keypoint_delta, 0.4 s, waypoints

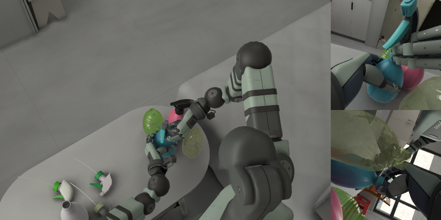R 12 1060 589, -84 53 11, -19 -8 -98, 24, tips 13 20 104, 20 57 105, 5 56 106, -9 36 46. L 4 1124 594, 53 37 76, 82 0 -57, 70, tips 12 5 105, 18 -75 106, 4 -80 106, -10 -84 102. Camera 1624, 1 84 54, 100 -1 0

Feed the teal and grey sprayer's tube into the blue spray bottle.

R500500500500500504499500496t500499500i500501500m500501500r500500500 L500504500488499509512499492t499468501i499522498m501513499r499506501
